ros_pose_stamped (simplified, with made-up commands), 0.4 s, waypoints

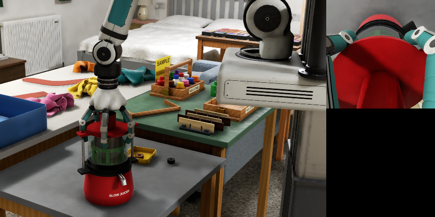R 487 7 196, 0 0 -100, -69 72 0, 113, tips 0 -67 146, 63 -20 147, 37 51 147, -37 51 147, -62 -20 146. Base. Camera 100 1291 712, 16 -94 -31, -98 -18 3
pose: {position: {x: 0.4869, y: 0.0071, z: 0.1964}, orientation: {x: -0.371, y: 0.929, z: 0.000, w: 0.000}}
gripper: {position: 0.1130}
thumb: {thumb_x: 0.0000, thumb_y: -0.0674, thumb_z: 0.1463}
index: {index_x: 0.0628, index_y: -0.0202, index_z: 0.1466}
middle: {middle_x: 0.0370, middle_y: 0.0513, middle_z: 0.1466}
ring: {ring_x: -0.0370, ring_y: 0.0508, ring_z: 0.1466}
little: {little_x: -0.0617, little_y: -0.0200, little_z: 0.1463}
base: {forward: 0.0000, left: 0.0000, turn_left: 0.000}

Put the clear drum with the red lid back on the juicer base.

pose: {position: {x: 0.4870, y: 0.0073, z: 0.1871}, orientation: {x: -0.371, y: 0.929, z: 0.000, w: 0.000}}
gripper: {position: 0.0986}
thumb: {thumb_x: 0.0000, thumb_y: -0.0433, thumb_z: 0.1444}
index: {index_x: 0.0279, index_y: -0.0108, index_z: 0.1415}
middle: {middle_x: 0.0179, middle_y: 0.0217, middle_z: 0.1406}
ring: {ring_x: -0.0187, ring_y: 0.0220, ring_z: 0.1406}
little: {little_x: -0.0277, little_y: -0.0106, little_z: 0.1413}
